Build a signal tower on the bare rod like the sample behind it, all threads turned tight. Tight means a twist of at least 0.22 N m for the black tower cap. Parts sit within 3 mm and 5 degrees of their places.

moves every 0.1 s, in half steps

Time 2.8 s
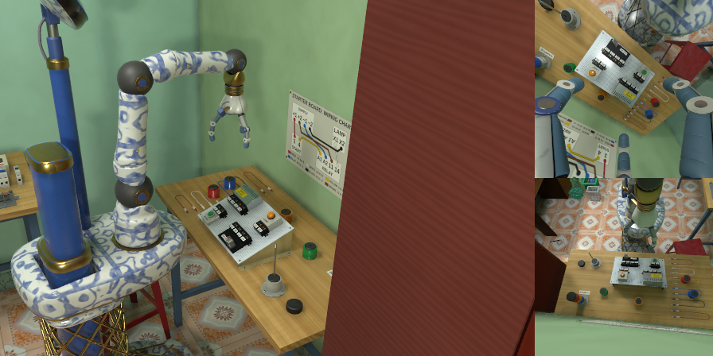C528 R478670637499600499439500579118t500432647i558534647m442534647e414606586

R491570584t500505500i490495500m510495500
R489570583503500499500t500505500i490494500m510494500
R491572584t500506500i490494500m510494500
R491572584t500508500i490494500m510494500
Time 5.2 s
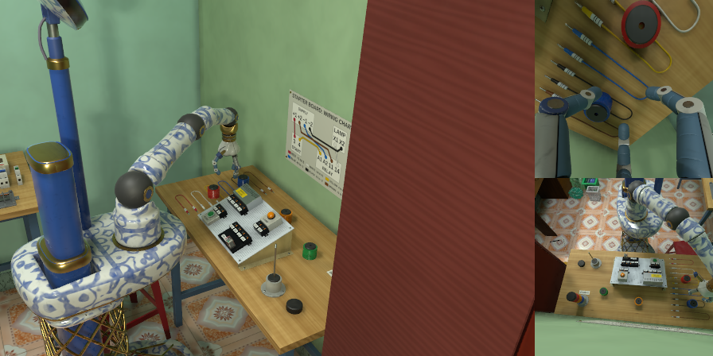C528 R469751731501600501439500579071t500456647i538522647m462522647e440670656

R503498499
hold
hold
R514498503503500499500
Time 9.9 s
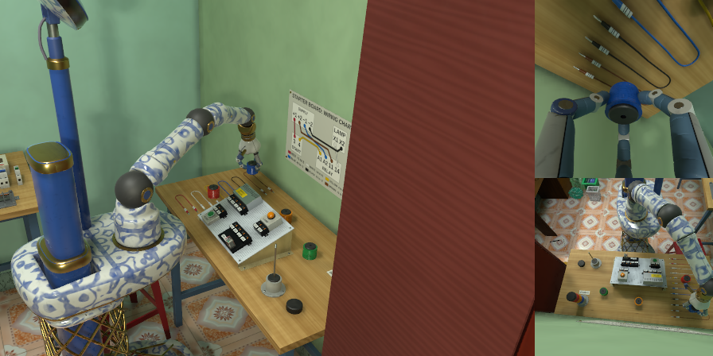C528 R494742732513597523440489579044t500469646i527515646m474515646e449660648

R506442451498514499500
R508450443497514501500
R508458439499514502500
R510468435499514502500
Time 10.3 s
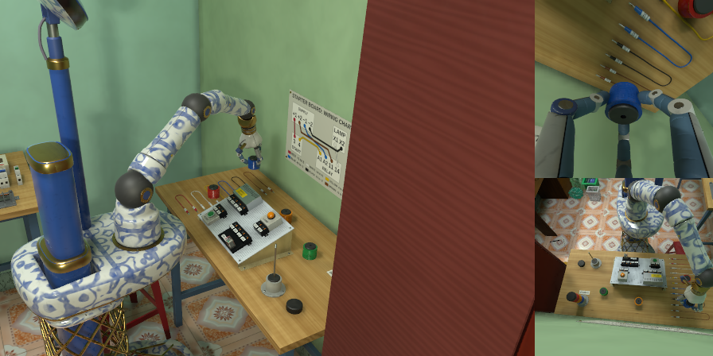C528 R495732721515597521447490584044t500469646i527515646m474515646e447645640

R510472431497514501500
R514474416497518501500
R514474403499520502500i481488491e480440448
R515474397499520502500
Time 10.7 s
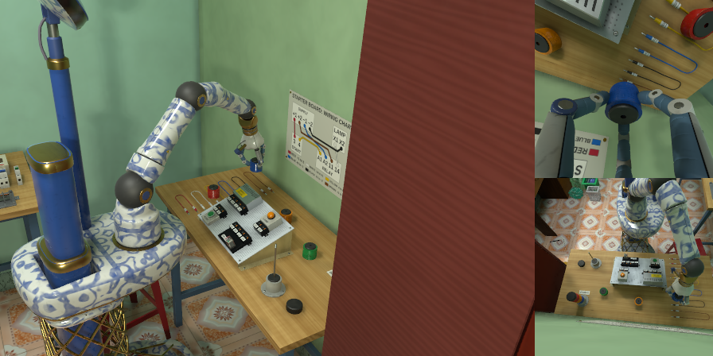C528 R497726705517597519458490590044t500469646i527515646m474515646e444632629

R515476397497520501500
R516476395497522501500
R517474393497522501500
R517474393497520501500
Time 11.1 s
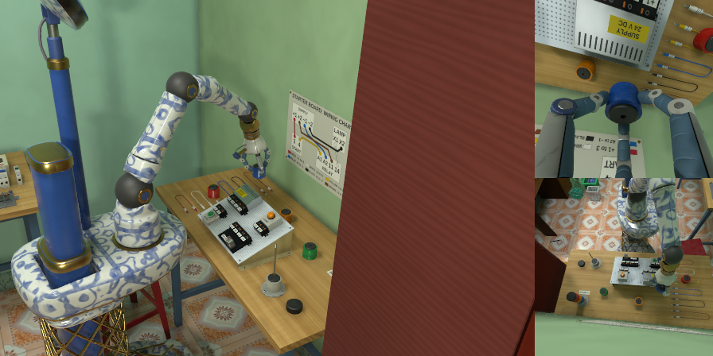C528 R500721682520597516473490596044t500469646i527515646m474515646e439621617

R516474395497520501500
R515474397499522502500
R516474395499522502500
R518474396497520501500
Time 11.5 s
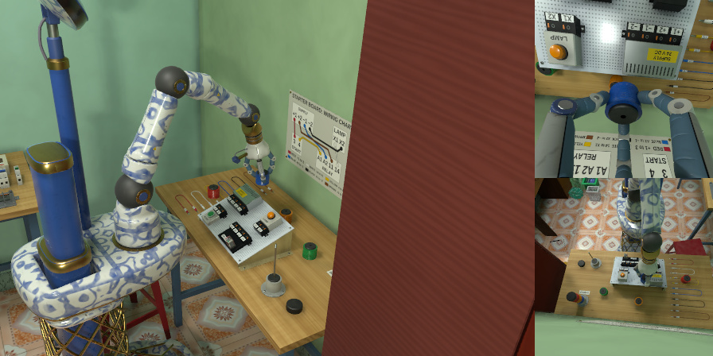C528 R503715659521597513489489599044t500469646i527515646m474515646e434614605

R518476396497520501500
R515476397497522501500
R516474395497522501500
R516474395499520502500
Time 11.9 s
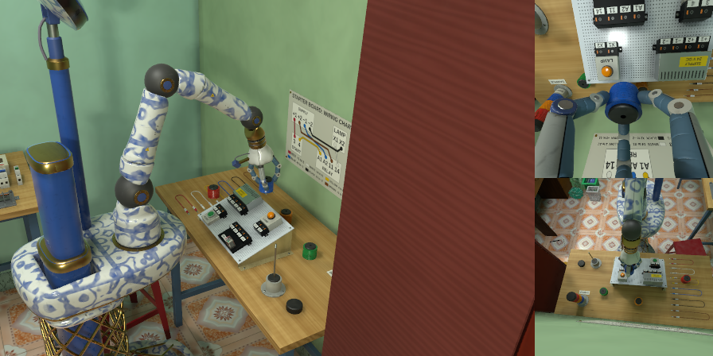C528 R507709633523597508506490599044t500469646i527515646m474515646e429610595

R518474396500520500500
R516474395498522499500
R515476397497522501500
R516476395499522502500
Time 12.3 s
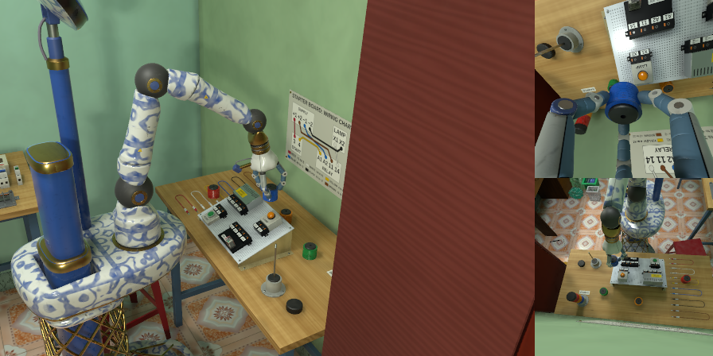C528 R510704610523597504522490597044t500469646i527515646m474515646e424608588

R519474394499520502500
R517474393497520501500
R516474395497522501500
R515476397498522499500
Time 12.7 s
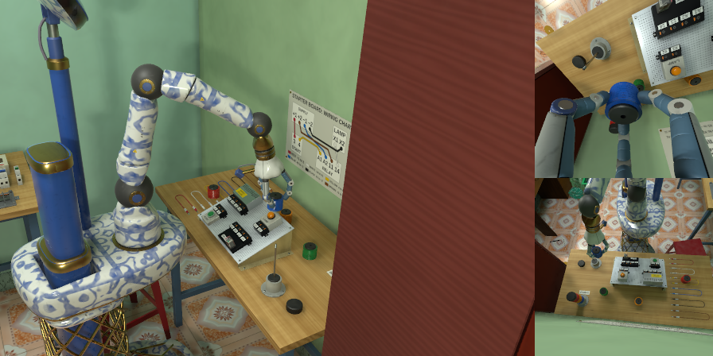C528 R513698587523597501537491592044t500469646i527515646m474515646e423608584

R515478401500520500500i481488491m517489493
R513486414499518502500
R511500433497514501500
R508518461498510499500
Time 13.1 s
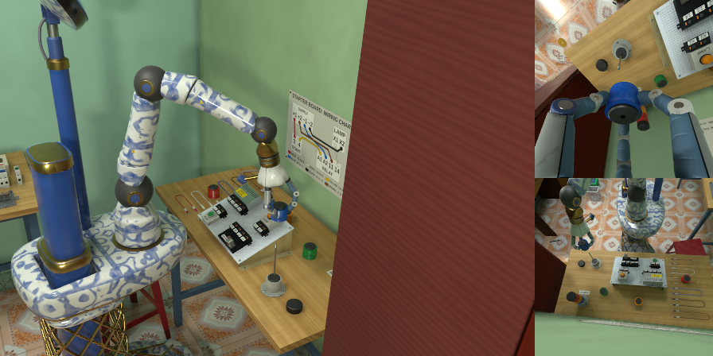C528 R516696568522597498549491587044t500469646i527515646m474514646e426608582

R504528480
R500520491
hold
R499500502500502500500
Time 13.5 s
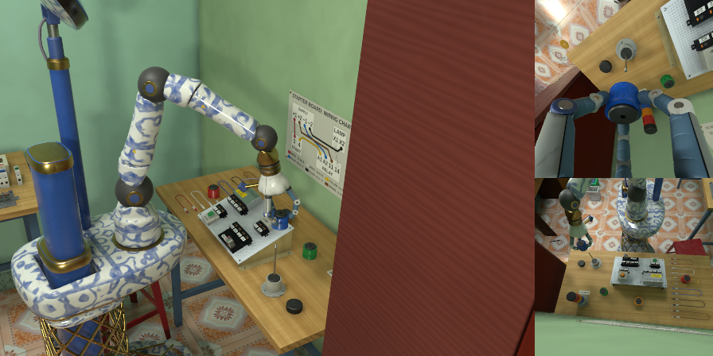C528 R516700565523597497551491586044t500469646i527515646m474514646e428609582

hold
hold
R496516500
R493534501
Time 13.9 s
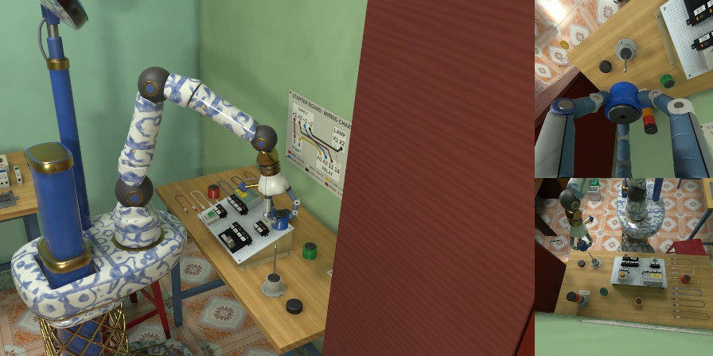C528 R516700565523597497551491585044t500469646i527515646m474514646e428609582

R492554502
R492566502
R493562501
R497546501
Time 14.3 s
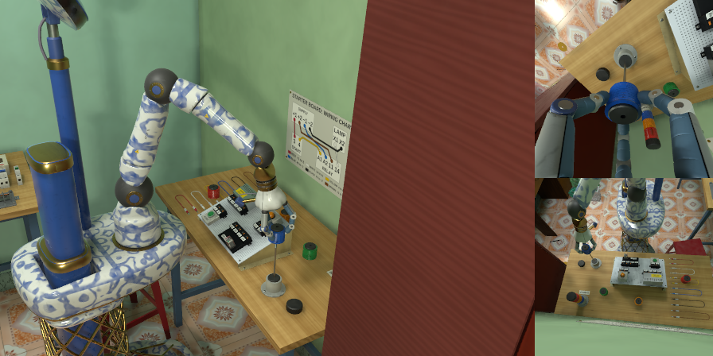C528 R515714566523597497551491585044t500469646i527515646m474514646e433610583

R498532499
R500526500
R500530500
R500540500
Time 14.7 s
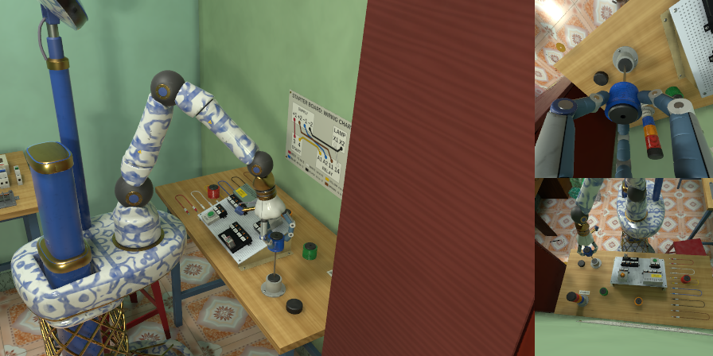C528 R514721566523597497551491585044t500469646i527515646m474514646e437612584

R500554500
R500564500
R500568500
R498568499
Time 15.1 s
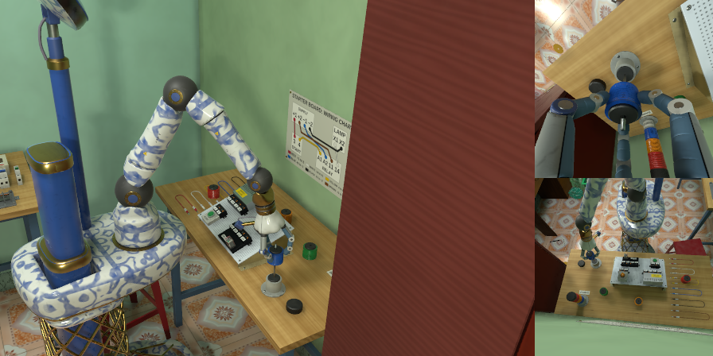C528 R514733566522597497551491585044t500469646i527515646m474514646e446615584

R498562499
R497556501
R500540500
R500522500t500512496i486490494m513492496
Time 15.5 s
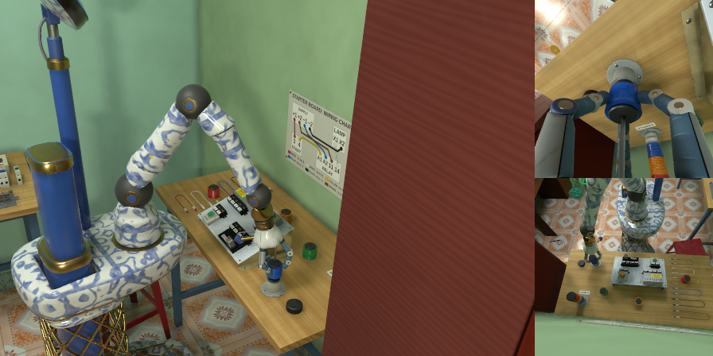C528 R514746566522597497551491585044t500469646i527515646m474514646e454620582

R500508500t500504499i495496499m504497499
R500502500t500499500i501500500m499500500
Rt500499500i501501500m499500500
Rt500499500i501501500m499501500
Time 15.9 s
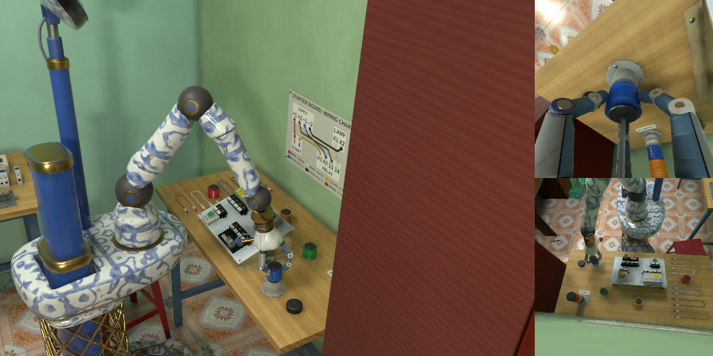C528 R514748566523597497551491585048t500467647i529516647m472515646e455621581

Rt500498500i501501500m499501500
Rt500495500i505503500m495503500
Rt500493500i506504500m493504500
Rt500495500
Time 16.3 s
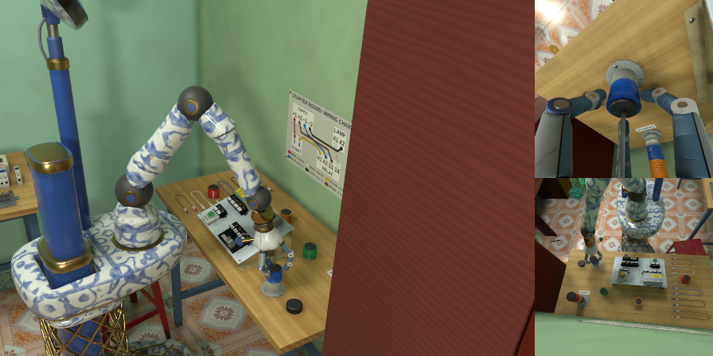C528 R514748566523597497551491585055t500463647i531517647m470517647e455621581

hold
hold
Rm499501500
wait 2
R500480500t500497500i503502500m497502500
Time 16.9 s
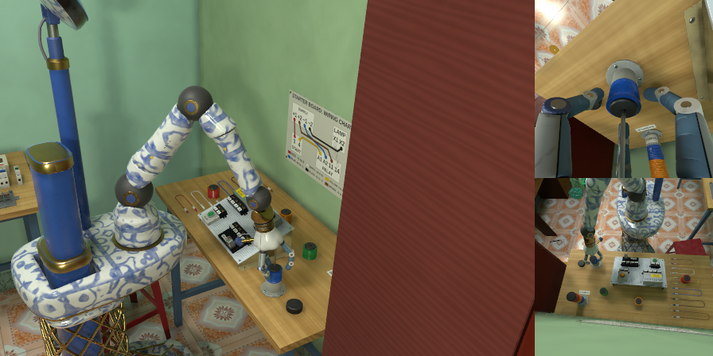C528 R514747566523597497551491585064t500460647i535520647m465520647e455621581

R500456500
R500428500
R500410500e442468519
R500408504499500502500
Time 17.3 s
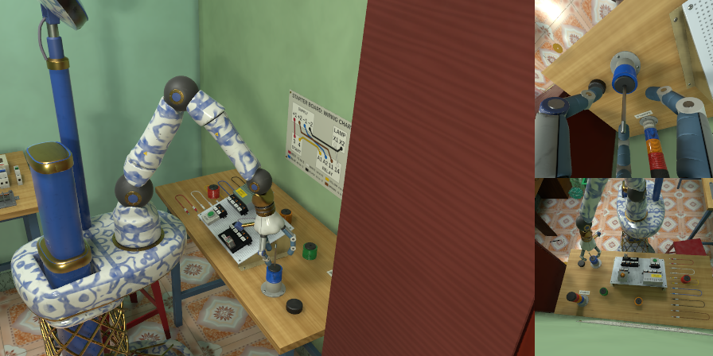C528 R514731566523597497551491585070t500457647i538522647m462522646e445615584

R501420510
R504434518501502503500
R504446527500502504500
R506460540500502504500
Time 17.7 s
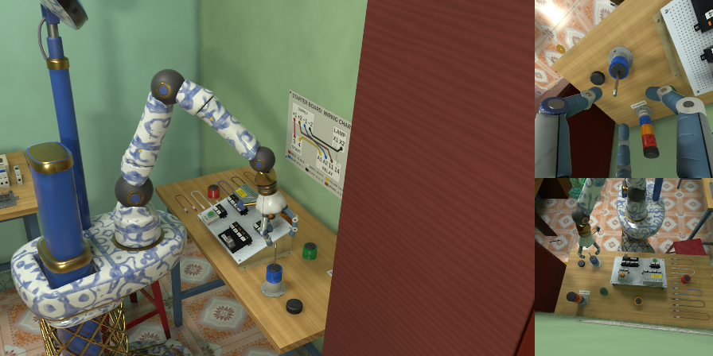C528 R515717571521598496552492585070t500457647i538522647m462522646e436611586

R509470550501504503500
R508484561501504503500
R508494573502502505500
R511502588502502505500
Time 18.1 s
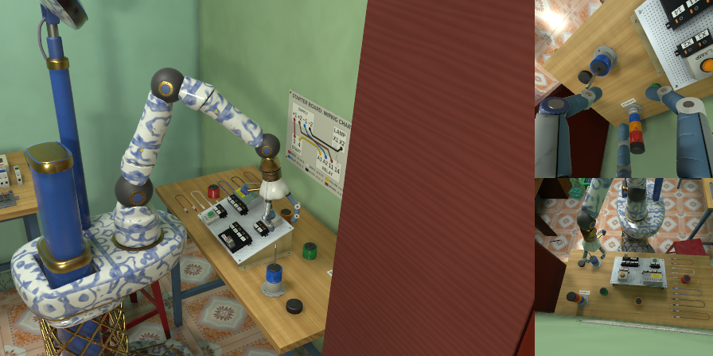C528 R517714585518598496555493583070t500457647i538522647m462522646e435611589

R514506603502504505500
R515508611502506505500
R515510611503506506500
R513510610503504506500
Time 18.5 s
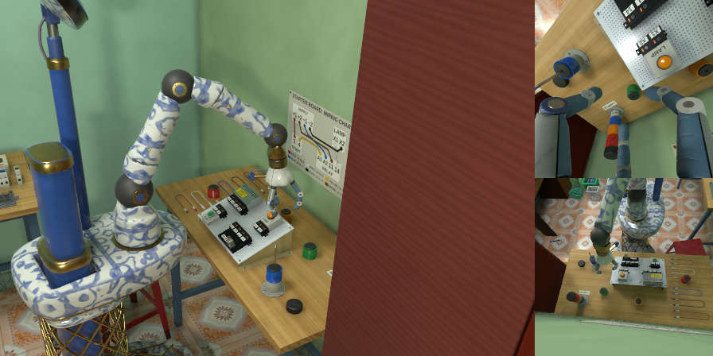C528 R520716608513599497558495581070t500457647i538522647m462522646e441615598

R515508611502504505500
R515508611502504505500
R513510610503504506500
R513510602504504505500
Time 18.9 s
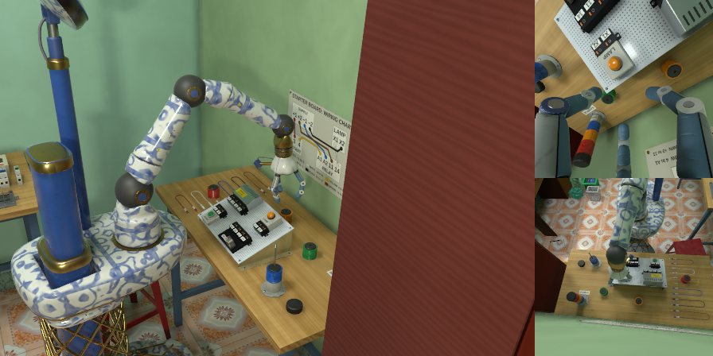C528 R524718632508600497561497579070t500457647i538522647m462522646e447622609

R513510598503504504500
R511516588503504504500
R511522576503504504500
R509528567503504504500
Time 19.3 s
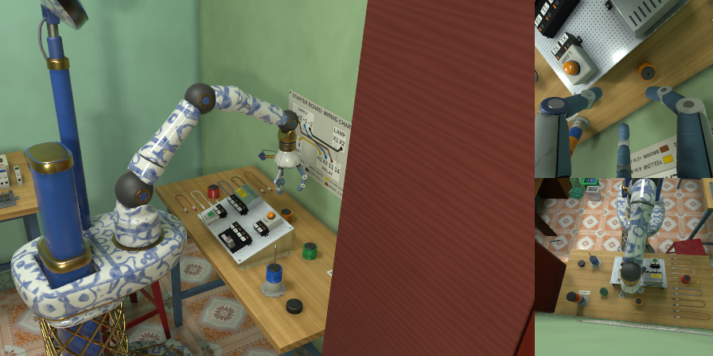C528 R526722651504600498564499577070t500457647i538522647m462522646e453631619

R507534558503504504500
R507542549
R506548544504502502500
R503552536503502504500
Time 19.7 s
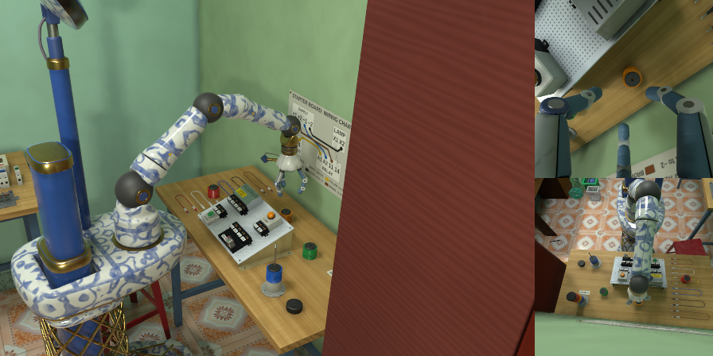C528 R528732661502600499566500575070t500457647i538522647m462522646e458640625

R504558530503502504500
R505564521502502501500
R501568514502502501500
R500560509
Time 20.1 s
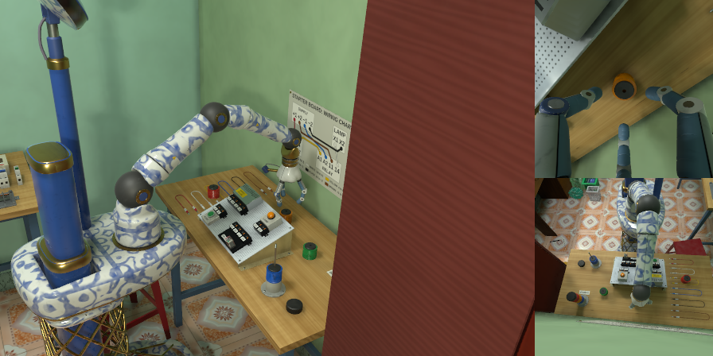C528 R528744665500600499567501575070t500457647i538522647m462522646e463649629

R500548504
R502526501
R501508498
hold
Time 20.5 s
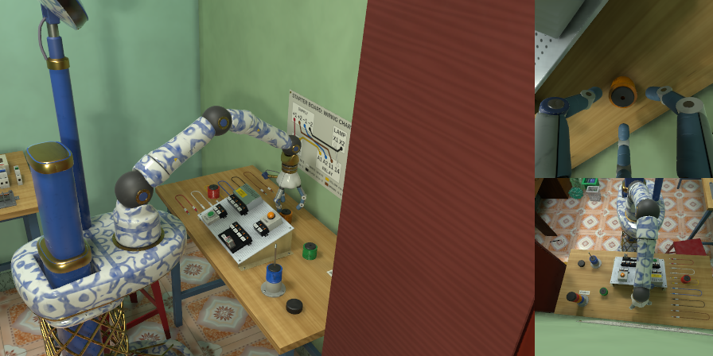C528 R528751666500600500567500574070t500457647i538522647m462522646e464653630

hold
hold
R500500500
R500508500
R498524499
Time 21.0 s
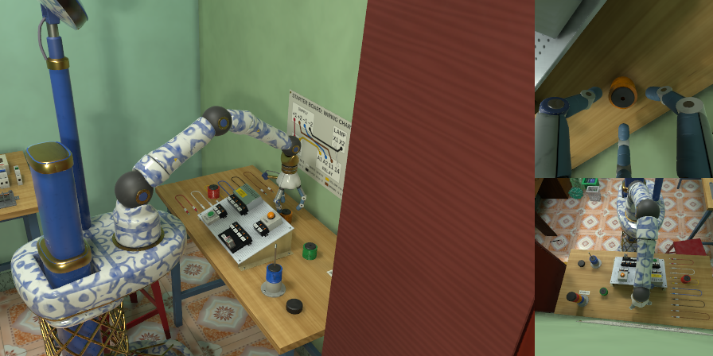C528 R528751666500600500567500574070t500457647i538522647m462522646e464653630

R497532496
R499534497
R498530499t500501500i499500500m501500500
R498524499t500505499i494496499m506496499
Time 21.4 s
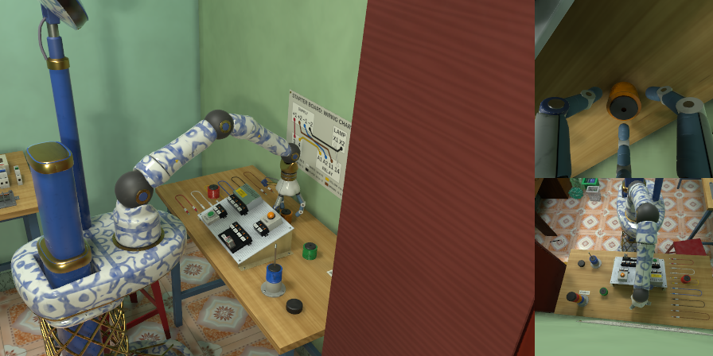C528 R528759666500600500567500574070t500457647i537522647m463522646e466656631

R498516499t500502500i498499500m502499500
Rt500503500i496498500m504498500
Rt500509499i489494498m511494498
Rt500502500i497498500m502499500
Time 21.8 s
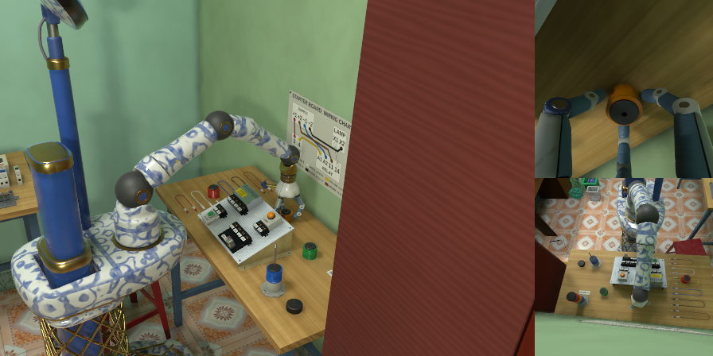C528 R528761666500600500567500574053t500465646i529517646m471517646e466657631

R500500500t500507499i491495498m508495498
Rt500502501i499499501m501499501
Rt500508501i494497501m506496501
Rt500501500i499499500m501500500
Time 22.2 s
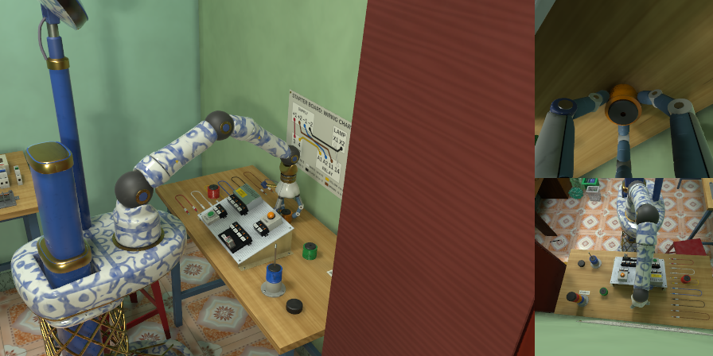C528 R528761666500600500567500574045t500469647i526515647m473515646e466657632

Rt500506498i491495497m509495497
Rt500512495i484490492m516491493
Rt500514494i481489491m518489492
Ri482490492
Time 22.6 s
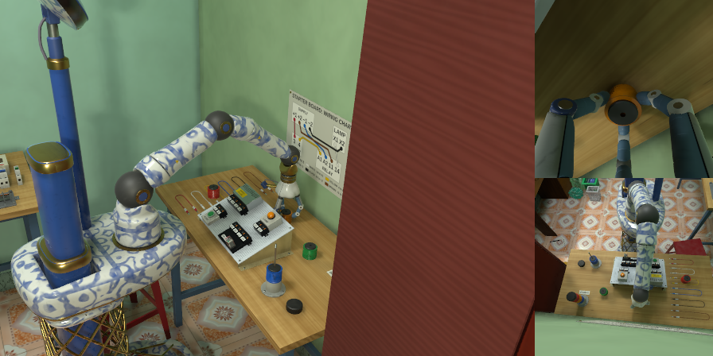C528 R528761666500600500567500574043t500470646i525514645m475515645e466657632

Rt500513495
hold
hold
R500480500
R500456500e487478500
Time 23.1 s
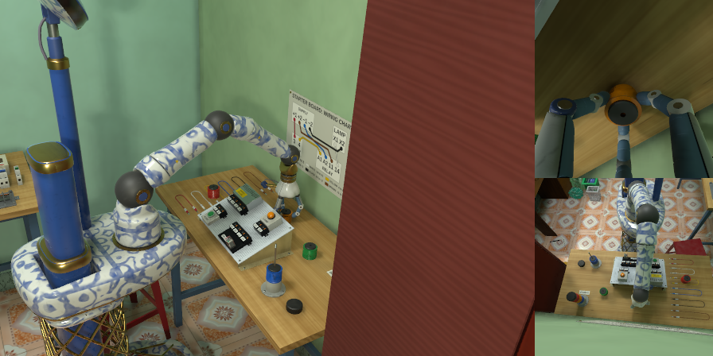C528 R528759666500600500567500574043t500470645i525514645m474514645e466656631

R500430500
R500410500
R500408496
R500414491
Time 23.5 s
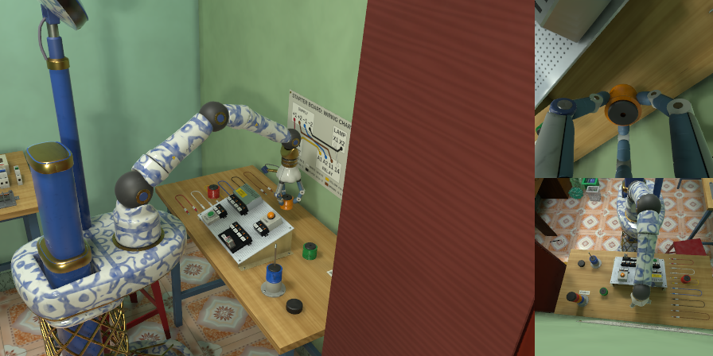C528 R528742665500600500567500574043t500470645i525514645m474514645e462648629

R500426484
R497436476
R496444461
R495450450
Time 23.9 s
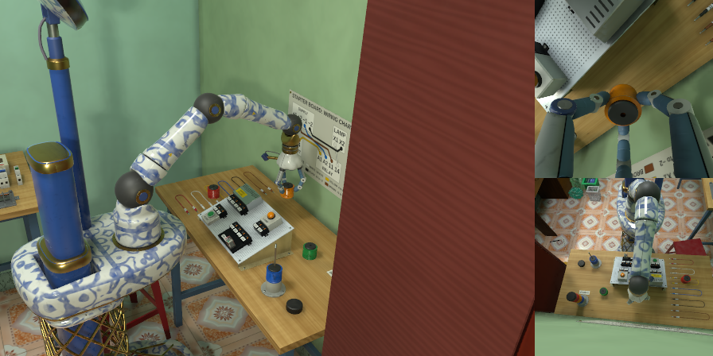C528 R527728660500600500567500575043t500470645i525514645m474514645e458639624

R492460439
R492468432
R490472417
R491474404
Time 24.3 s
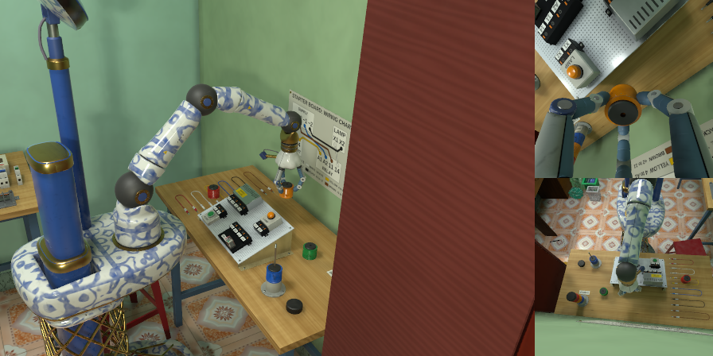C528 R525720645500600500567499575043t500470645i525514645m474514645e454630616

R489472399
R488472396
R488472396
R488472396
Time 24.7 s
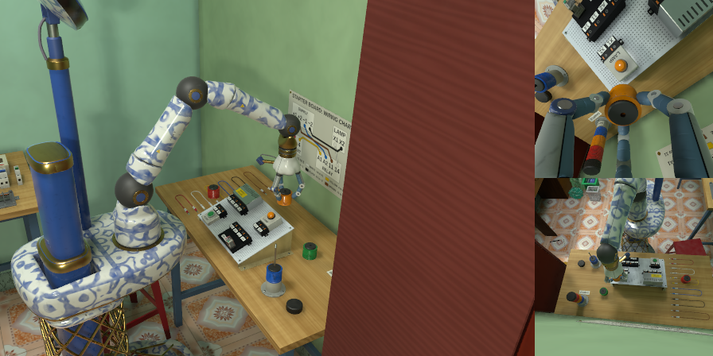C528 R522714623500600501567499574043t500470645i525514645m474514645e449621605

R488472396
R488472396
R488472396
R488472396
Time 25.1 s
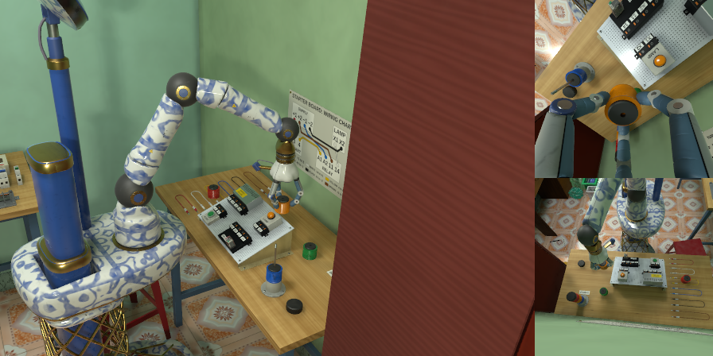C528 R519708600500600501567499575043t500470645i525514645m474514645e444616595

R488474396
R488474396
R488474400
R490476406
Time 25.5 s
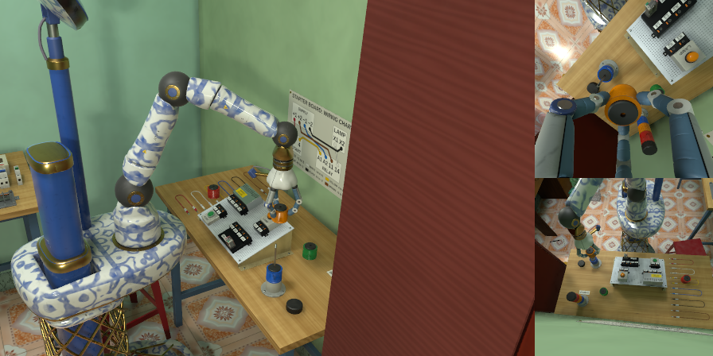C528 R517703577500600501567499575043t500470645i525514645m474514645e440613587

R492480427
R495486450
R497492476
R499498493
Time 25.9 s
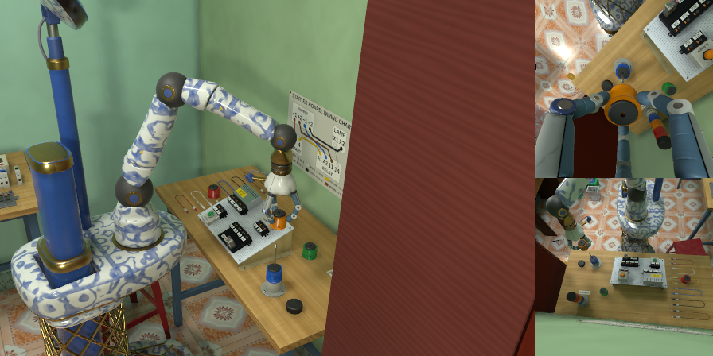C528 R515700566500600501567499574043t500470645i525514645m474514645e440613584

hold
hold
R500516500
R497536501
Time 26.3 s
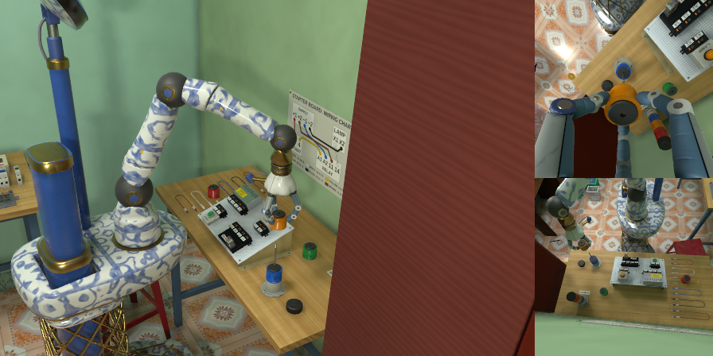C528 R515700566500600500567500574043t500470645i525514645m474514645e440613584

R497556501
R497566501e523512512
R499560502e523512512
R499546502
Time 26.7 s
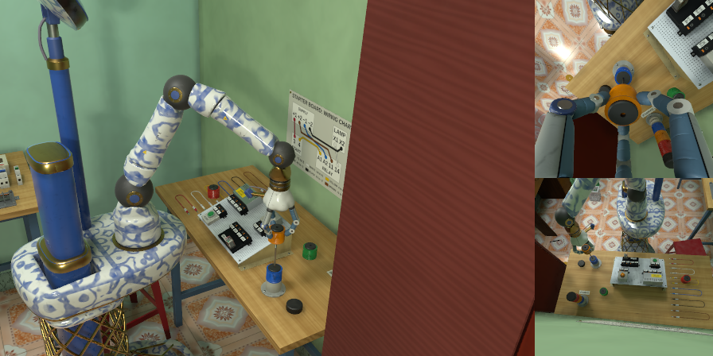C528 R515714566500600500567500575043t500470645i525514645m474514645e445615586

R498532499
R500526500
R500530500
R500540500
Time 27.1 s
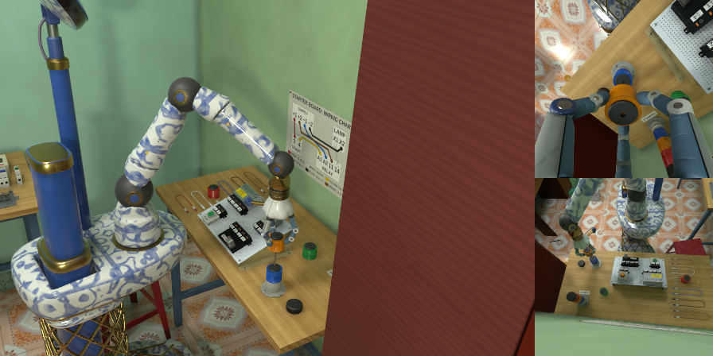C528 R515720566500600500567500575043t500470645i525514645m474514645e448617586

R500552500
R500562500
R500562500
R500556500
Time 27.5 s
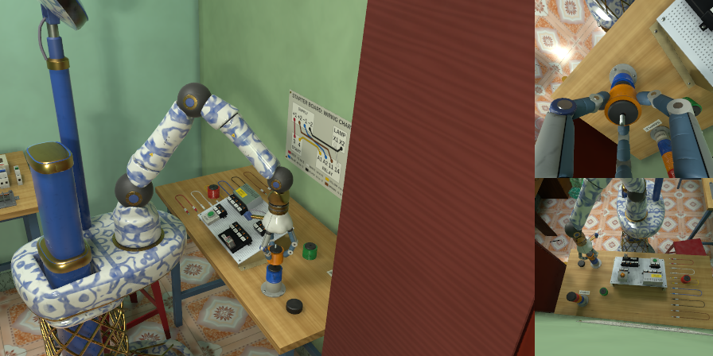C528 R515734566500600500567500574043t500470645i525514645m474514645e454621586

R500540500
R500524500t500509497i487493494m513492494
R498510499t500503499i495497498m505497498
Rt500499500i501500500m499500500
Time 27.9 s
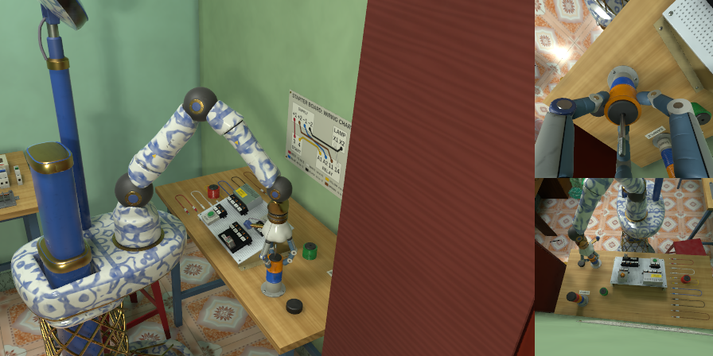C528 R515740566500600500567500574043t500469646i525514645m474514645e458623586

Rt500499500i501501500m499501500
Rt500499500i501501500m499501500
Rt500498500i502501500m498501500
Rt500494500i506504500m494503500
Rt500493501i507505501m493504501
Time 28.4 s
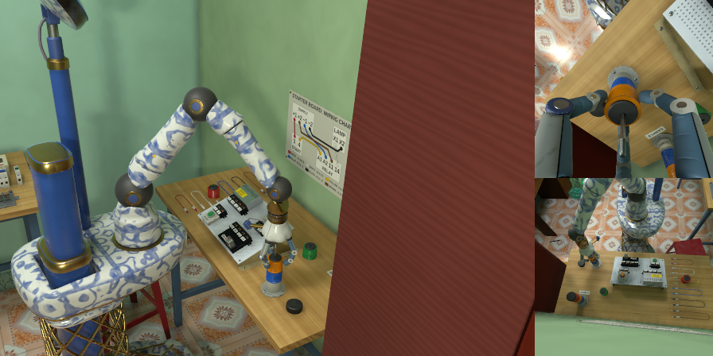C528 R514740566500600500567500574054t500464646i530517646m470517646e458623586

Ri506504501
hold
Ri502501500
Rm499501500
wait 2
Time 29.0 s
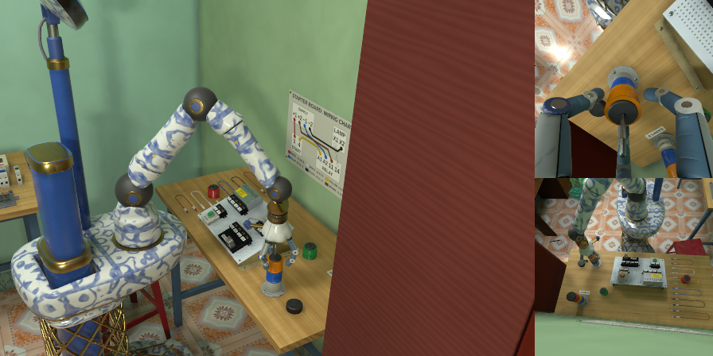C528 R514740566500600500567500574064t500460647i535520646m465520646e458623586

R499480502t500496500i503501500m497502500
R499458506
R493448517t500497500
R488450530i501501500
